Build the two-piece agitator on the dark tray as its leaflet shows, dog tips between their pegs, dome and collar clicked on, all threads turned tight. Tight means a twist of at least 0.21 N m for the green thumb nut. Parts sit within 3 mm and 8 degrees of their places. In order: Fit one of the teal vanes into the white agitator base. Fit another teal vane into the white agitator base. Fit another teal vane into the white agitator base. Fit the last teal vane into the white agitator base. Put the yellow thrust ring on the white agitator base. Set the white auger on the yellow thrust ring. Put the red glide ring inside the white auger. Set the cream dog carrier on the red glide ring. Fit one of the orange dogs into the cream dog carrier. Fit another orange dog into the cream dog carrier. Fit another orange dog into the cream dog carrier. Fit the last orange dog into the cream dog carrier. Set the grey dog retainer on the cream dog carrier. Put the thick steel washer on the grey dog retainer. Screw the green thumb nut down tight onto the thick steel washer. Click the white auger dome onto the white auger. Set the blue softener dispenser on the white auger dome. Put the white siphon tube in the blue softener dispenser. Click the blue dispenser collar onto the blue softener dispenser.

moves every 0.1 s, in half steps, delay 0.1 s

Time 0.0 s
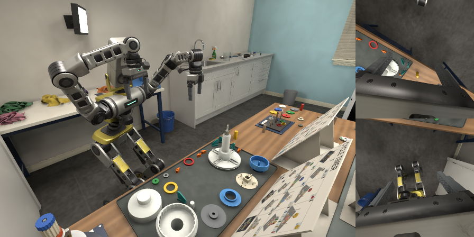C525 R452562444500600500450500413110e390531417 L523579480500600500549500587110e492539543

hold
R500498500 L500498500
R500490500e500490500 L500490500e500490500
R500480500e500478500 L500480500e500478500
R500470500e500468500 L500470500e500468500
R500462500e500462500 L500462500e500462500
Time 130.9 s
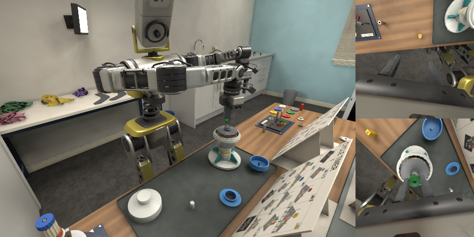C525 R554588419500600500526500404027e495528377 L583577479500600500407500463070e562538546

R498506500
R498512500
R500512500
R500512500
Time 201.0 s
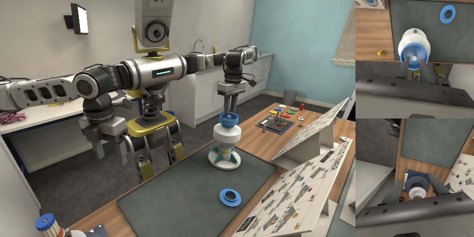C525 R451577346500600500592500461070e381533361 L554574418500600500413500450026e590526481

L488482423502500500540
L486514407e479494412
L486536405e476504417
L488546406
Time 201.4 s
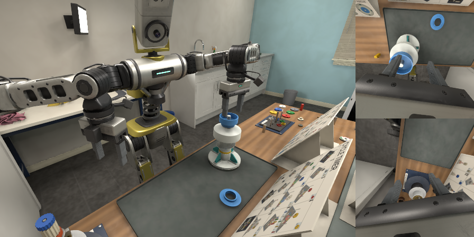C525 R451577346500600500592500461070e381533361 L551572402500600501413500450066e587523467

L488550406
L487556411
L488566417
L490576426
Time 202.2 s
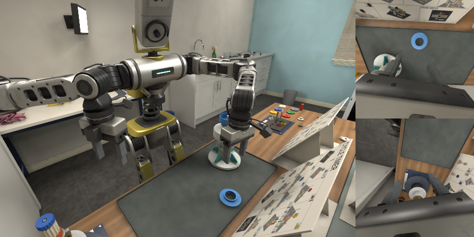C525 R451577346500600500592500461070e381533361 L546602369500600501413500450066e571536437

L498604474
L499602484
L498596490
L501578496
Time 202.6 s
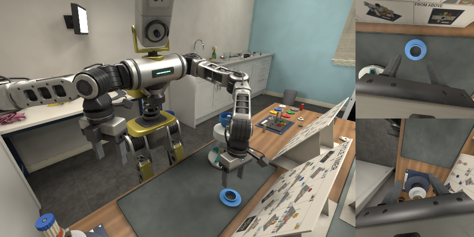C525 R451577346500600500592500461070e381533361 L546623364500600501413500450066e563548431

L502556500
L500530500
L500510500
hold
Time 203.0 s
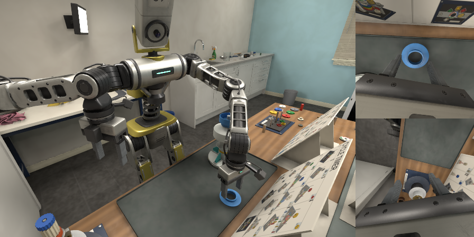C525 R451577346500600500592500461070e381533361 L546633363500600500413500450066e559555430

hold
L500512498498498500500
L500524498
L498528498
L500524500
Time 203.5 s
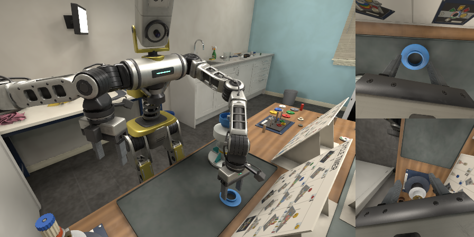C525 R451577346500600500592500461070e381533361 L546635363500600500414500449066e559557430

L500516500
hold
hold
L500500502500500500460
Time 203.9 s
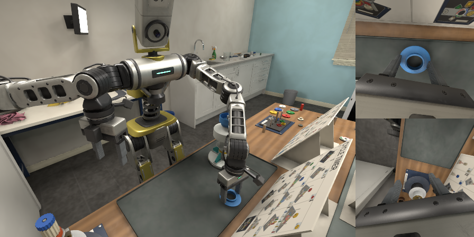C525 R451577346500600500592500461070e381533361 L546639363500600500414500449066e557559430

L500500502500500500460
L500500500500500500460
L500500500500500500490
L500496500500500500490
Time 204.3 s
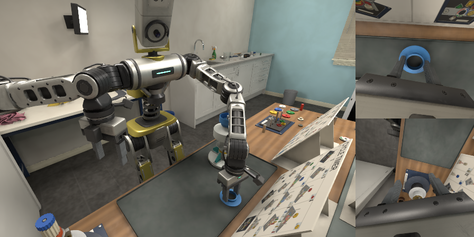C525 R451577346500600500592500461070e381533361 L546639363500600500414500450047e557559430

L500476500500500500490
L500452500
L500428500
L501412504
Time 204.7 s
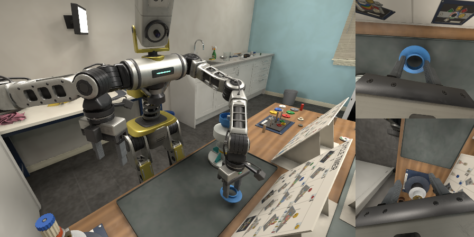C525 R451577346500600500592500461070e381533361 L546632363500600499414500450047e560556431

L502400510
L502394518
L504392528
L506394538
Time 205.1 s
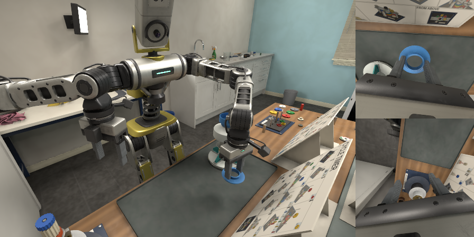C525 R451577346500600500592500461070e381533361 L546610366500600499414500450047e567544434

L507402552
L509408561
L510418574
L512426583e541456569
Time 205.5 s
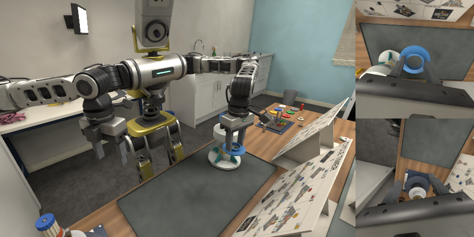C525 R451577346500600500592500461070e381533361 L548589378500600499414500450047e576533443

L513438591
L515446597
L515452601
L515454601
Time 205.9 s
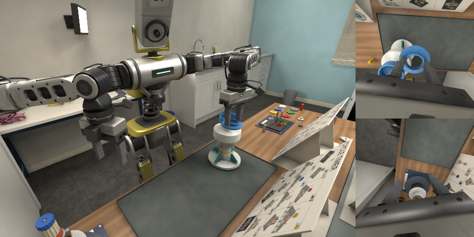C525 R451577346500600500592500461070e381533361 L551576398500600499414500450047e584525459

L513468598
L513488589
L508518558
L503538524
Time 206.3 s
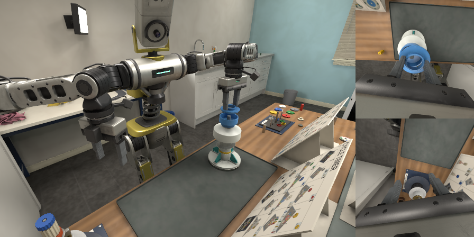C525 R451577346500600500592500461070e381533361 L553570416500600499414500450047e589523479

L501530504
L500512500
hold
hold
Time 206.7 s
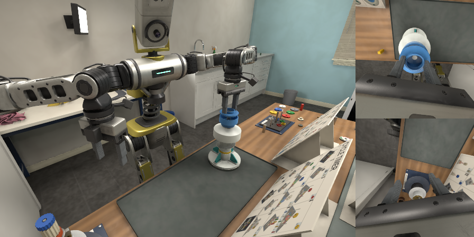C525 R451577346500600500592500461070e381533361 L554576419500600500414500450047e590526481

L502506500
L502514498498500498500
L500516498
L500514500500500500500
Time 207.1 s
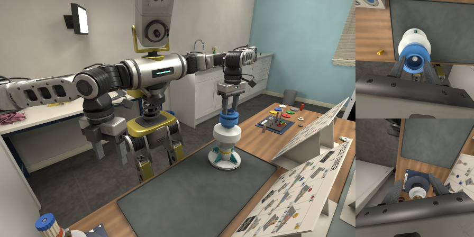C525 R451577346500600500592500461070e381533361 L554578419501600499414500450047e590527482

L500514500
L500514500
L500514500
L500518500
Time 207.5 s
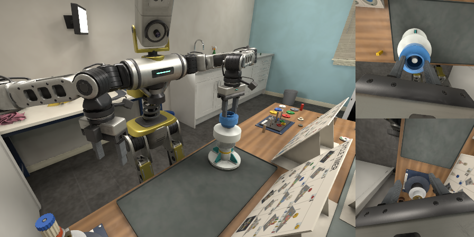C525 R451577346500600500592500461070e381533361 L554580419501600499414500450047e590528481

L500524502
L500530502
hold
hold
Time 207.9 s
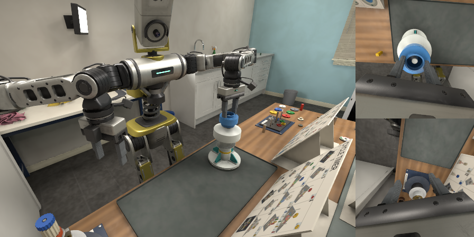C525 R450577347500600500592500461070e381533361 L554580419501600498414500449047e590528482

L500516502e500498502
L500506502
L500496502
L498488502
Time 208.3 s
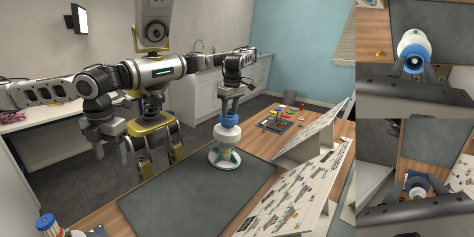C525 R451577346500600500592500461070e381533361 L554580419501600498414500449047e590527482

L498488500
hold
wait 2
L500502500
L500506500
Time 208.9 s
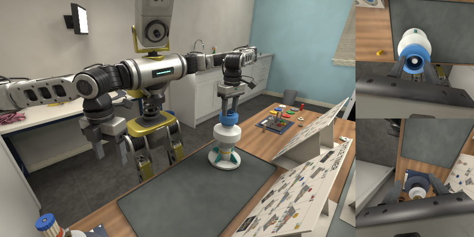C525 R451577346500600500592500461070e381533361 L554579419500600499414500450047e590526482

L500510500
L500510500500500500512
hold
hold
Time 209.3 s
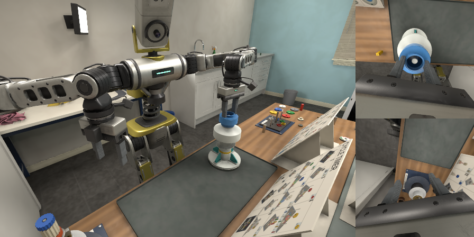C525 R451577346500600500592500461070e381533361 L554580419501600499414500450047e590527482

hold
L502498500
L500484500
L500466502500500500540
L500450510500500500540
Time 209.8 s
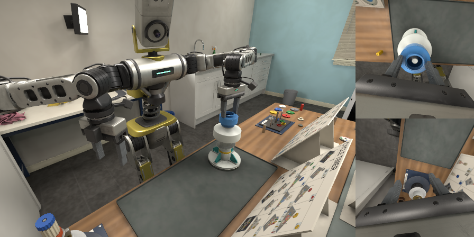C525 R451577346500600500592500461070e381533361 L554579419500600499414500450059e590527482

L501444524500500500521
L499456553
L499474582
L500482596
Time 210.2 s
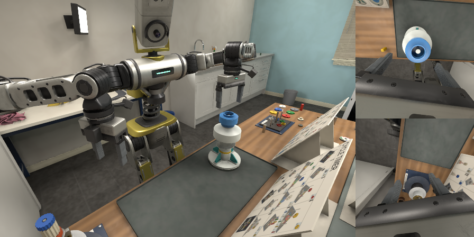C525 R451577346500600500592500461070e381533361 L554569425501600499414500450110e590523487

L500484596
L499486592
L500488586
L500490567
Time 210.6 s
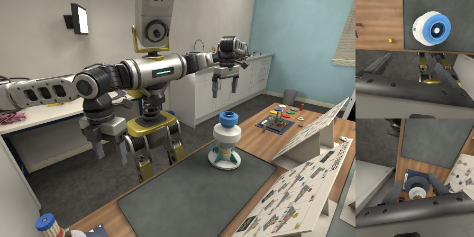C525 R451577346500600500592500461070e381533361 L554565443501600498414500450110e587525508

L500494549
L499496525
L500498508
hold
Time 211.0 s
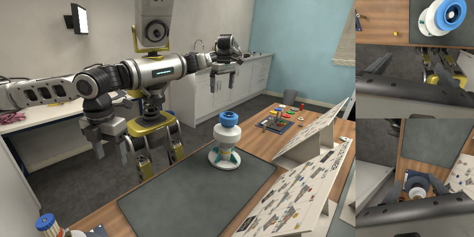C525 R451577346500600500592500461070e381533361 L554563456500600499414500450110e583528520

hold
hold
hold
hold
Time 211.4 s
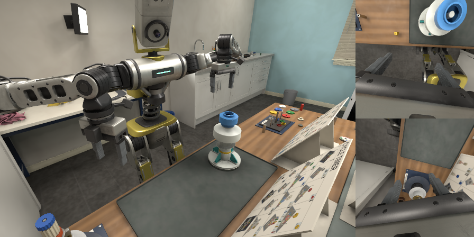C525 R451577346500600500592500461070e381533361 L554563456500600499414500450110e583528520

hold
hold
hold
hold
